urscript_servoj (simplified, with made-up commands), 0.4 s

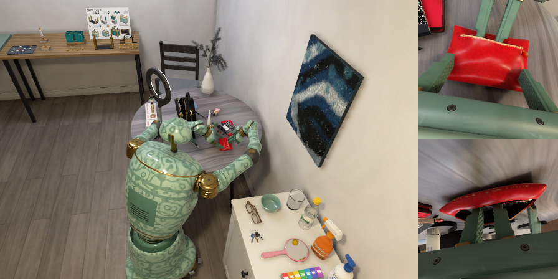R joints 122 25 -99 55 -72 103 57, 681 -106 20, -30 61 -74, -89 -45 -1, 16. L joints 101 21 -73 102 -139 67 4, 653 -74 22, 42 -64 -64, -84 -54 -1, 94. Torso joints 46. Base. Camera -612 -643 1306, 65 34 -68, 51 -86 5
right: servoj([2.1250, 0.4355, -1.7290, 0.9534, -1.2568, 1.7962, 0.9928])
right: rq_move(218)
left: servoj([1.7629, 0.3663, -1.2672, 1.7771, -2.4318, 1.1637, 0.0778])
left: rq_move(38)
set_torso([0.046])
set_base([0.000, 0.000, 0.0000])

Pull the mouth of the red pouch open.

right: servoj([2.1208, 0.4187, -1.7405, 0.9472, -1.2701, 1.7842, 1.0054])
right: rq_move(232)
left: servoj([1.7583, 0.3516, -1.2874, 1.7450, -2.4279, 1.1663, 0.0609])
left: rq_move(35)
set_base([0.000, 0.000, 0.0001])
